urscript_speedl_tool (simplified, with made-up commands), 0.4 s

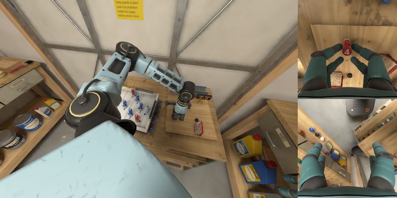R 365 309 -58, 0 100 0, -60 0 80, 112, tips 19 -66 131, 19 66 131, -19 66 131, -19 -66 131. L 175 544 320, 0 100 0, 16 0 99, 17, tips 19 16 131, 19 -18 131, -19 -17 131, -19 16 131. Base. Head 53 50. Camera 598, 0 77 64, 100 0 0

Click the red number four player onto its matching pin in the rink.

right: speedl(in_tool([0.000, 0.000, 0.000, 0.00, 0.00, 0.00]), a=5)
right: rq_move(0)
right: set_thumb([0.000, 0.000, 0.000])
right: set_index([0.000, 0.000, 0.000])
right: set_middle([0.000, 0.000, 0.000])
right: set_ring([0.000, 0.000, 0.000])
left: speedl(in_tool([0.000, 0.000, 0.000, 0.00, 0.00, 0.00]), a=5)
left: rq_move(242)
left: set_thumb([0.000, -0.016, 0.000])
left: set_index([0.000, 0.013, 0.000])
left: set_middle([0.000, 0.013, 0.000])
left: set_ring([0.000, -0.014, 0.000])
set_base([0.000, 0.000, 0.000])
set_head([0.00, 0.00])
